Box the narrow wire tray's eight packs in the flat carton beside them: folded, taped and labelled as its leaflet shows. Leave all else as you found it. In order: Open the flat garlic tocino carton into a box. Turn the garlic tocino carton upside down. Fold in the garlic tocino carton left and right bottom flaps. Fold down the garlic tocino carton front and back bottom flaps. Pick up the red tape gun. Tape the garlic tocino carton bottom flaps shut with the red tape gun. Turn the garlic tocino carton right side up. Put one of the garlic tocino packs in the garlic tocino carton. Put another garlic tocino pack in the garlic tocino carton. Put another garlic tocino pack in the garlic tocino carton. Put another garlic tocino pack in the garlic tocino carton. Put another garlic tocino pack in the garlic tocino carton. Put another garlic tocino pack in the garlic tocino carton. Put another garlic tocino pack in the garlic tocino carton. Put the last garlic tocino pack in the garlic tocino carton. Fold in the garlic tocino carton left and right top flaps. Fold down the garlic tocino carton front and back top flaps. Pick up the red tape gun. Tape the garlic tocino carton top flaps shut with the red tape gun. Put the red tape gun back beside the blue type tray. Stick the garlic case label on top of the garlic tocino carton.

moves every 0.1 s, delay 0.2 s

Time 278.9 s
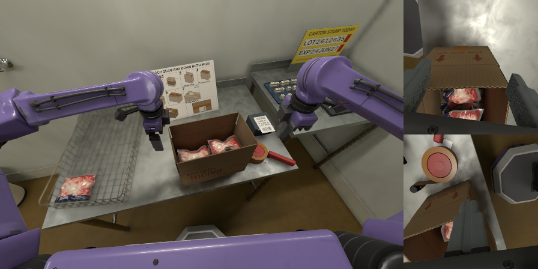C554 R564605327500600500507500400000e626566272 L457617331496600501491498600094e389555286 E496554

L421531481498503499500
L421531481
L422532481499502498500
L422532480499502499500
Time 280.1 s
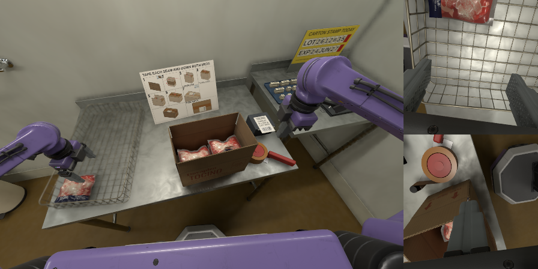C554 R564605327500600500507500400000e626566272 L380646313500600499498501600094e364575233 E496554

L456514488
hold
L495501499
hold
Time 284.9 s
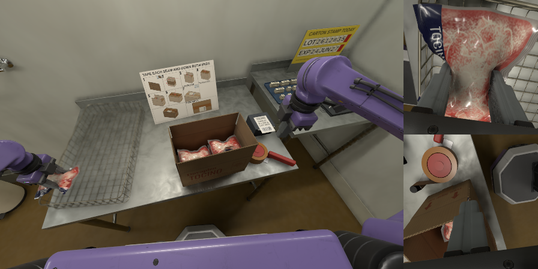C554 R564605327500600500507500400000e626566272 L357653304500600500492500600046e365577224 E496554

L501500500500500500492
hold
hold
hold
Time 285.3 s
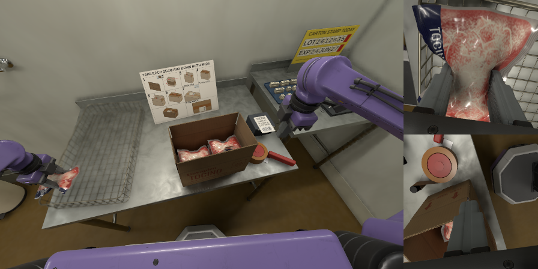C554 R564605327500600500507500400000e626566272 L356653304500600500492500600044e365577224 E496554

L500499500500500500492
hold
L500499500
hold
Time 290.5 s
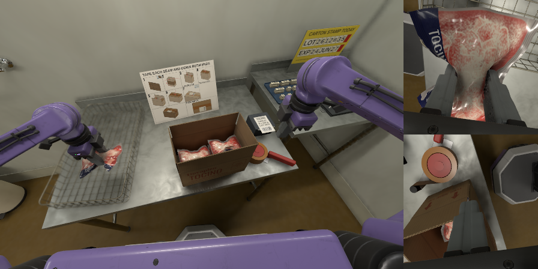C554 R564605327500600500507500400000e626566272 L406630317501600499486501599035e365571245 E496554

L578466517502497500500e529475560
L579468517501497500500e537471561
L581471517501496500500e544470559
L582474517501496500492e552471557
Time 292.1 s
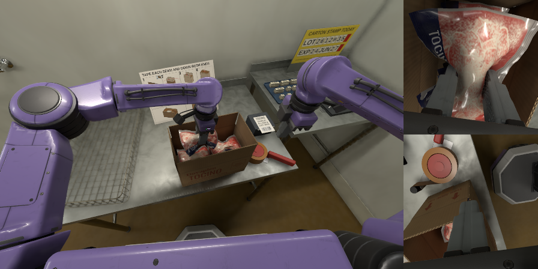C554 R564605327500600500507500400000e625566272 L496627336488599497473500596034e427555304 E496554

L490565497499500506500
L493543498
L496521499
hold
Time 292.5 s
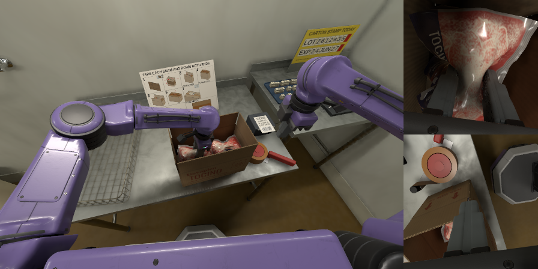C554 R564605327500600500507500400000e625566272 L492652335481598494473500596033e430568306 E496554

hold
L499504500500500501492
hold
hold
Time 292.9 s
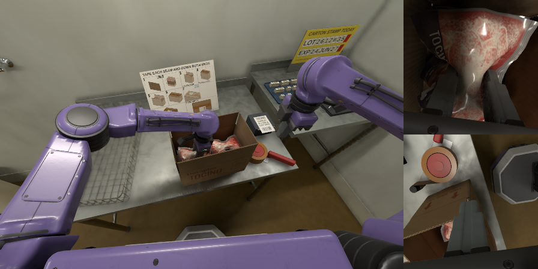C554 R564604327500600500507500400000e626566273 L492655335480598495473500596034e431570307 E496554

L499503499499500500500
hold
hold
hold
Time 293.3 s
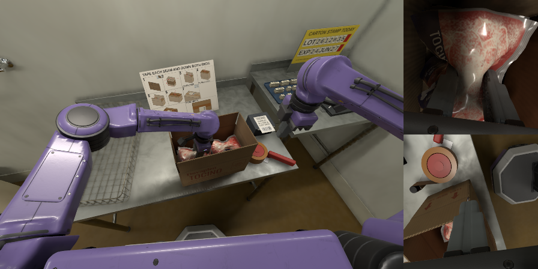C554 R564604327500600500507500400000e626566273 L492655335480598495473499596033e432570307 E496554

hold
hold
hold
hold
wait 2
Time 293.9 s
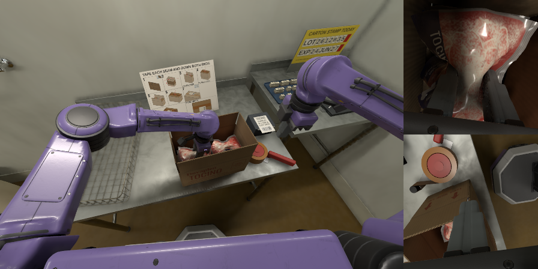C554 R564604327500600500507500400000e626566273 L492655335480598495473500596033e431570307 E496554

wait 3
L499503499499500500540
L499503499499500500540
L499503499500500500540
L499502500500500500524
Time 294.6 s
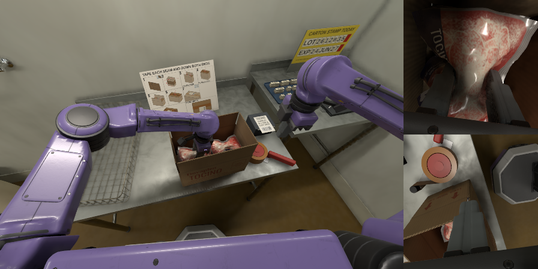C554 R564604327500600500507500400000e626566273 L492655335480598495473500596055e431570307 E496554

L499500500
hold
L501493500
L504470501501500498500e495485499
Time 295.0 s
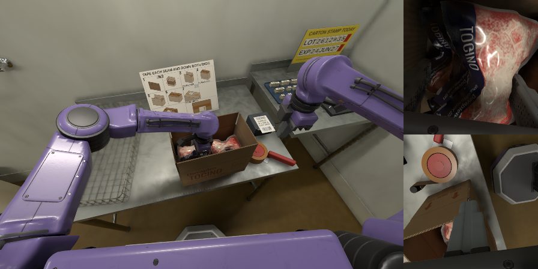C554 R564604327500600500507500400000e626566272 L492656335480598495473500596094e431571306 E496554

L508444503501500495500e490471497
L511423504502500493500e486461494
L512416503502500493500e488459492
L512414502502500493500e491459490
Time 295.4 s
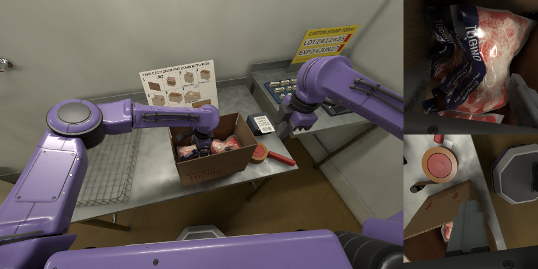C554 R564605327500600500507500400000e626566272 L493646335483598495473500596094e430567306 E496554

L507418501502501493483e488463489
L487432496501502493500
L463451490500504494464
L438471484499505496500e435490476
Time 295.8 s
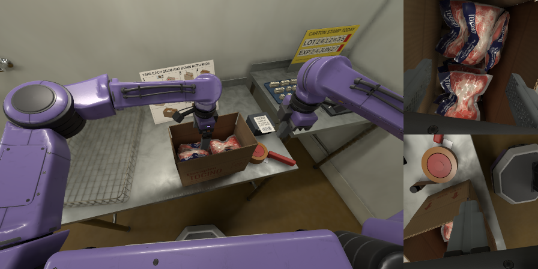C554 R564605327500600500507500400000e626566272 L496621336491600498473499596093e426554303 E496554

L424485481499507497479e426500469
L417493479499507498500e423508462
L416496478500507498479e426512455
L417496478500506499500e430515448
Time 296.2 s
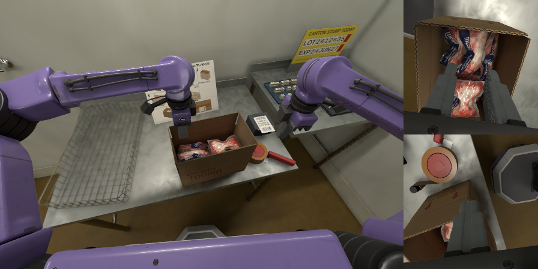C554 R564605327500600500507500400000e626566272 L478607331497600499479500598036e408548296 E496554

L417496477500505499486e436518442
L416497477500505499500e443521437
L415497477499505500500e450523434
L415498478499505500500e459525433
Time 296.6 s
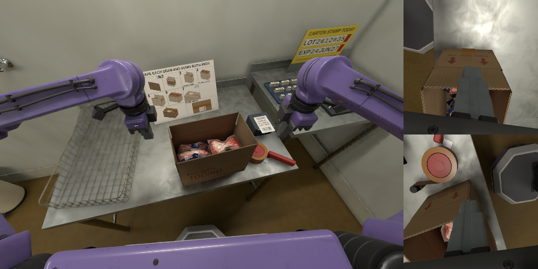C554 R564605327500600500507500400000e626566272 L451606324500600500486500599000e384553280 E496554

L421498479499505501500e469525438
L445499485
L471500491
hold
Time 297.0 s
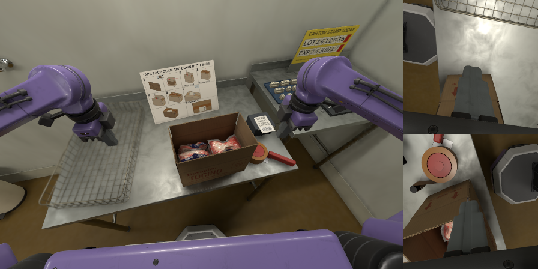C554 R564605327500600500507500400000e626566272 L424605317501600500492500600000e369561258 E496554

hold
L500501501
L499501500500500500500
hold
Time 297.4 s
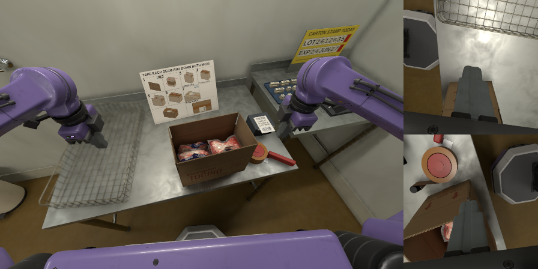C554 R564605327500600500507500400000e625566272 L420605316500600500493500600000e367563252 E496554

hold
L500500500
hold
hold
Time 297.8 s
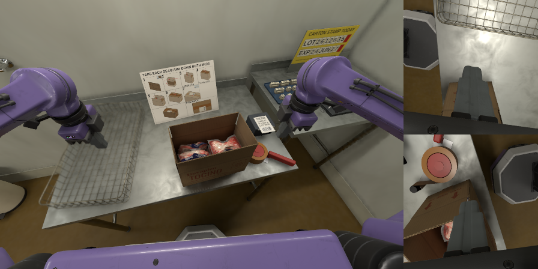C554 R564605327500600500507500400000e626566273 L419605316500600500493500600000e367564252 E496554

hold
hold
hold
hold
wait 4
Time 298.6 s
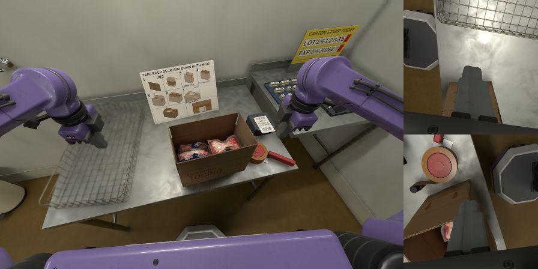C554 R564605327500600500507500400000e626566272 L419605316500600500493500600000e367563252 E496554

hold
hold
hold
hold
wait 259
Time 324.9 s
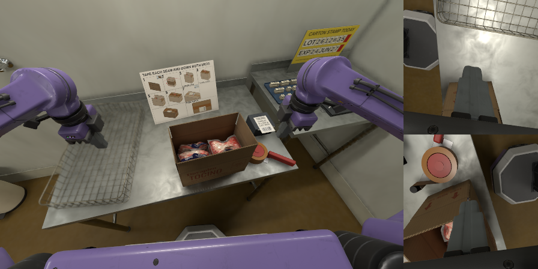C554 R564605327500600500507500400000e626566272 L419605316500600500493500600000e367563252 E496554

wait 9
R499502503499500501515 L503501500
R494513517497497508500 L517509503500498500500
R489525534493495517516 L534519506500496500500
R485535548491493524500 L547527508500494500500
R484539556491492527515 L553530510500493500500
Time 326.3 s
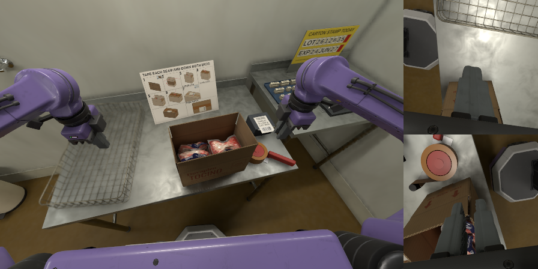C554 R563607330496600498509498400029e626567274 L422606317500600500492500600000e367563254 E496554

R483539557493492528500 L554530510500493500500
R482537557495493529513e478523534 L554530508500493499500e524498544
R481535556497494529500e473527536 L553529507500493499500e526502544
R480534557498495530500e467530537 L553530507501493499500
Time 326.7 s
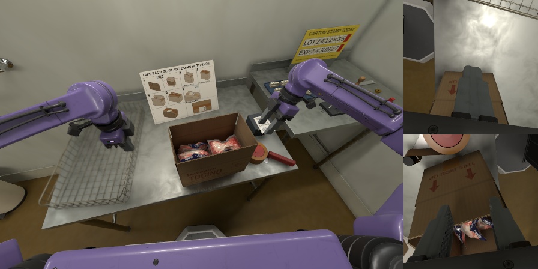C554 R557619346468594485519491402059e620570282 L438616319499600499484500599000e372560265 E496554

R477533558499497531500e459533539 L554530509501493499500
R475531556499500531500 L552529509501494499500
R480522540500501523500 L537520506501495499500
R488512521 L520511503
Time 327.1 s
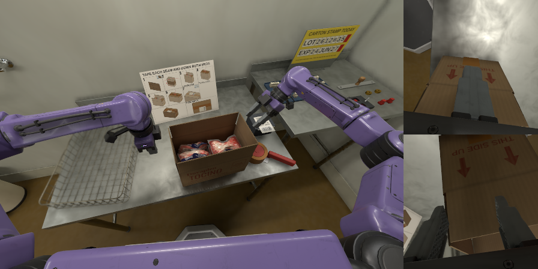C554 R552628363443580479527494404059e610579295 L454624322499600500477500597000e382561280 E496554

hold
hold
L500499498500500500500
hold
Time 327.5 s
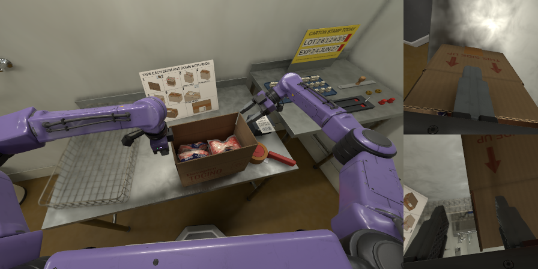C554 R547634373429567479527499404059e600586302 L463630323500600500473500596000e388561287 E496554

L500500501
hold
hold
hold
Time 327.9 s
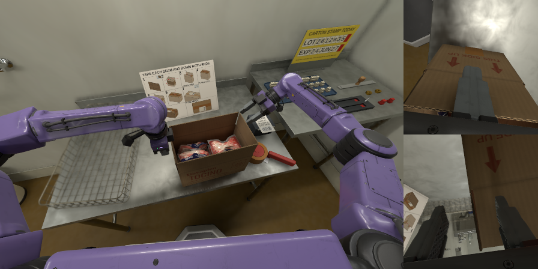C554 R547634373428567480527500404059e600586301 L463629323500600500473500596000e388561287 E496554

L499499499
R500499500
hold
hold
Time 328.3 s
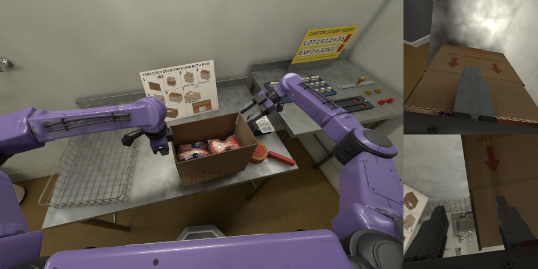C554 R547634373429567480527500404059e601586302 L463629323500600500473500596000e389561287 E496554

hold
hold
hold
hold
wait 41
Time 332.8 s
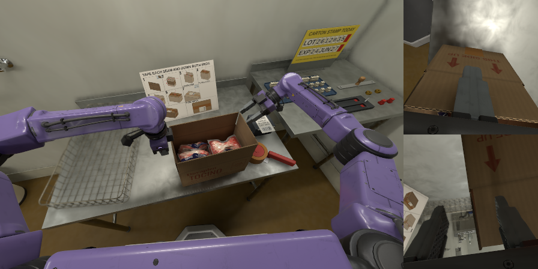C554 R547633373429567480527500404059e601586302 L463629323500600500473500596000e388561287 E496554

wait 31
R488500496 L512500503
R477500493 L524500506
R468503491 L534504508
R469506491 L535509509
R467506491 L532516508e527510520
R467506491 L529521508
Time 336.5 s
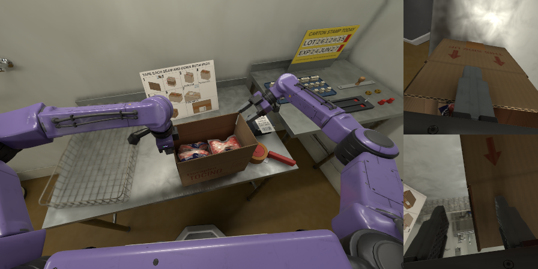C554 R541634371429567480527500404059e601586302 L469629325499600500473500596000e394560291 E496554

R473511493 L524527506
R482516496 L519530505
R490520497 L518530505
R495521499e496513499 L518527505
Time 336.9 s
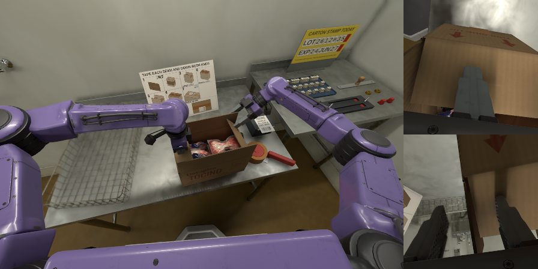C554 R532636369429567480527500404059e600586302 L478635327499600500473500596000e402563297 E496554

R498517500 L514519504
R500512500500500501460
R500507500500501500460
R501504500500501500460
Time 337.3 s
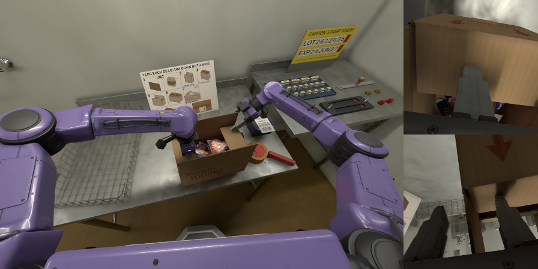C554 R530641368429567479527500404059e599589303 L484644329499600500473500596000e409568301 E496554

R502503501500500500476
R502503501
hold
hold
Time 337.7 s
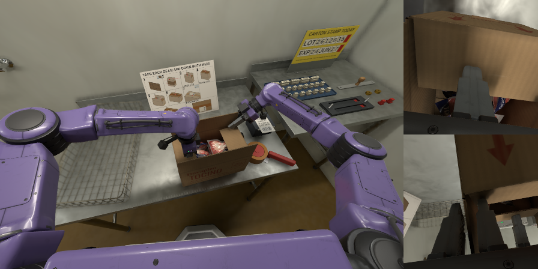C554 R530642368428567480527500404019e599590302 L485644329499600500473500596000e409568302 E496554

hold
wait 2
R502504500502500500500
R502504500509500502500
R502504500518500504500
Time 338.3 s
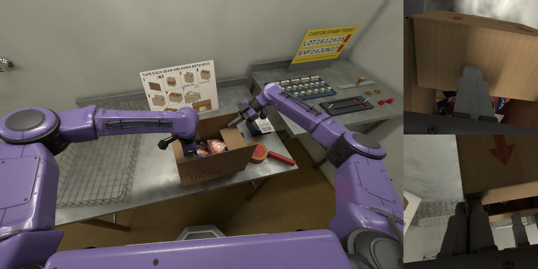C554 R530642368428566480527500404007e599590302 L485644329499600500473500596000e409568302 E496554

R502504500525500506500
R502504500527500507500
R502504500528500507500
R502503500529501508500
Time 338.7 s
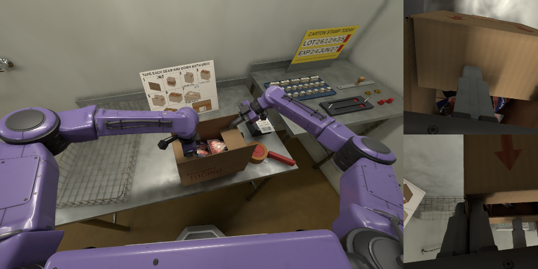C554 R530642368426566487527512404007e604591298 L485644329499600500473500596000e409568302 E496554

R502503501530501508500
R501503501530501508500e519514471
R501503502530501508500
R501503502529501508500 L499499500
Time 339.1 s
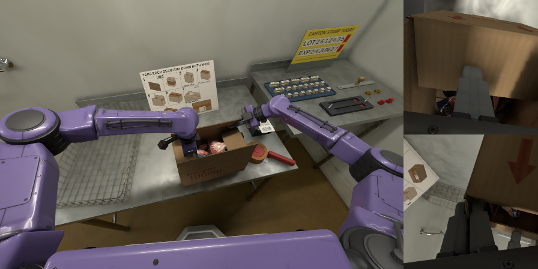C554 R530642368420559509524546415007e612593290 L485644329499600500473500596000e409568302 E496554

R501503503522501506500 L494484499e492494496
L490466498500500499539e486484492
L488451496e483475489
L491443495500500500540e488468489
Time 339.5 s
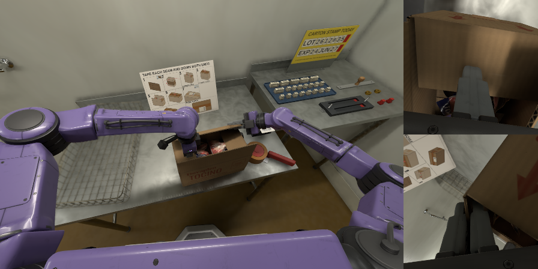C554 R530642367415547524520571432008e616597283 L484643329500600500473500596000e408568302 E496554

L496443490500500500540e491468489
L500449486500500499539e493471489
L500475482500500498500e490486491
L499503481500500497500e489501494
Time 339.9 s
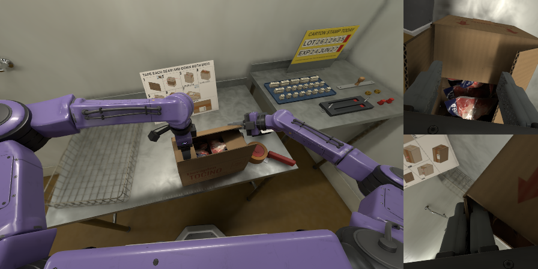C554 R530642367415546525520573434008e616598282 L482626327500600501473499596080e404559298 E496554

L496516495501500498500e492509498
L494514512503500500500e495509500
L493506523505500501500
L493505526506500502500
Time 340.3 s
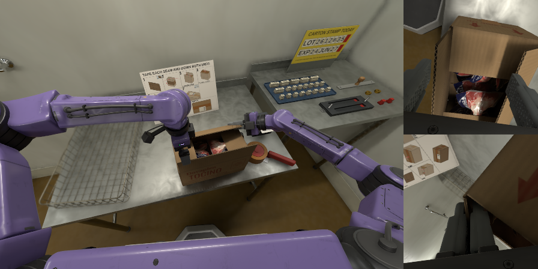C554 R530642368415546525520573435008e616598282 L482621322503600501473499596094e401556296 E496554

L493507525506500502500
L493511524505500501490
L495520518496500499500
R500503502501500501510 L497527512487499496500
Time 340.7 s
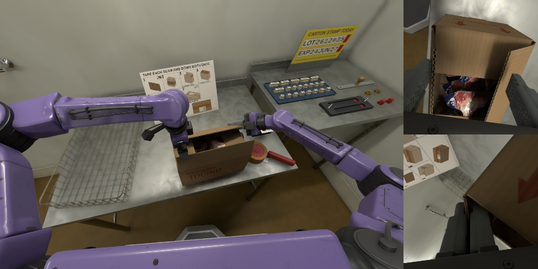C554 R530642368415546526519573435008e616598282 L479624328502600507473494596094e401558296 E496554

R500503502501500501508 L498525506486499497500e504520506
L499518504
L499511502497500500500
R503503499
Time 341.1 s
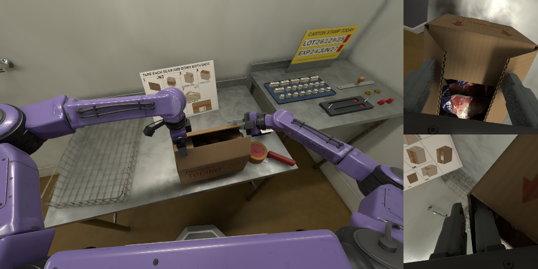C554 R530641369415545527518574435015e616598282 L478629332505600497473504596085e401562297 E496554

R520494494 L499508502500500500500
R541483487 L499509501501500500490
R561473481 L499512499504500501490
R568467482 L500516496505499503479
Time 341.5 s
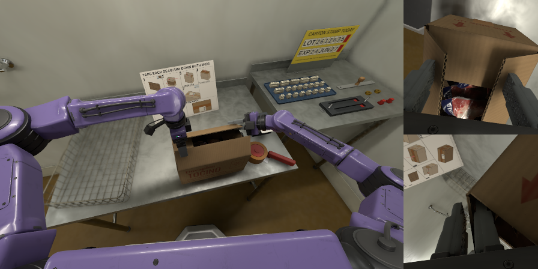C554 R530641368415544528517575436015e617598281 L478630332505600495473506596085e402563298 E496554

R551473486500500499500 L500521495505499503500
R526485493 L499524496502499502476
L499523499
L499524500499500500497
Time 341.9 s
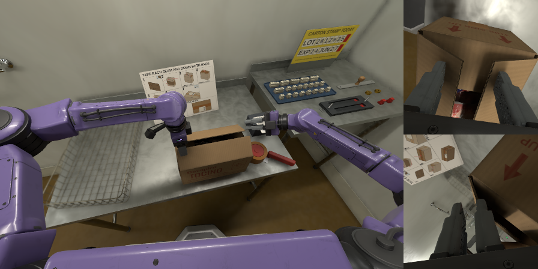C554 R549632362415544529517575436016e625589270 L478633332503600501473500596057e401564298 E496554

L499525500499500502500e502515503
L499523500499500503500e505512504
L499520499499500503500
L499517500
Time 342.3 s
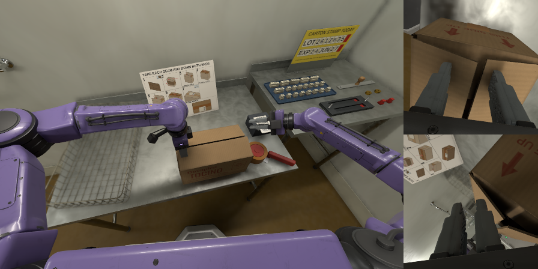C554 R551631361415545528518574436016e626587269 L478637332503600501473500596048e402566298 E496554

L499513499
hold
L499507499
hold
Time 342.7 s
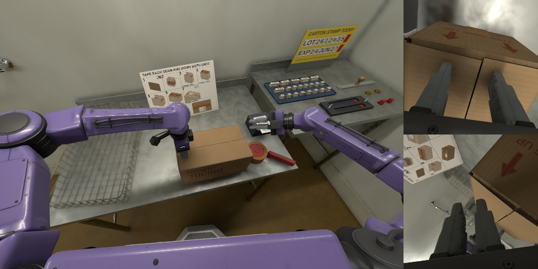C554 R551631361415545528518574436016e626587269 L478642332500600500473500596048e403568299 E496554

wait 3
R500501502
R500502502
hold
hold
